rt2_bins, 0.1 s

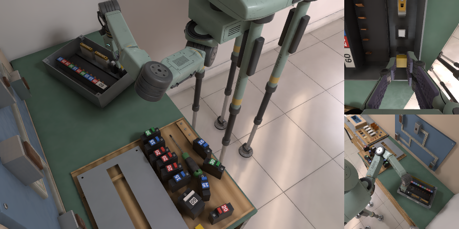R 496 -205 96, 0 0 -100, -94 -34 0, 20. Base. Camera 792 680 923, -32 -51 -80, -84 54 -1

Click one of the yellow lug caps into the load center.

0 128 128 124 128 128 128 232 128 128 128
